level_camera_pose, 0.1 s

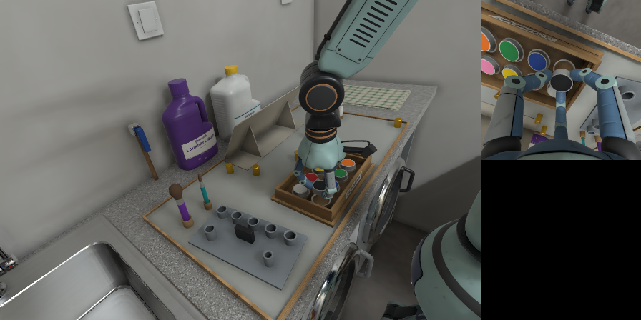R 133 402 462, 6 99 12, -78 13 -61, 33, tips 0 -24 147, 21 13 147, -22 12 146. Base. Camera 475, -8 55 83, 99 15 0
R533601366506599512422513439033t500500500i500500500m500500500 B500500500

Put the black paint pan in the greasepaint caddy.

R534604366506599513423513438018t500509496i488493494m511494495
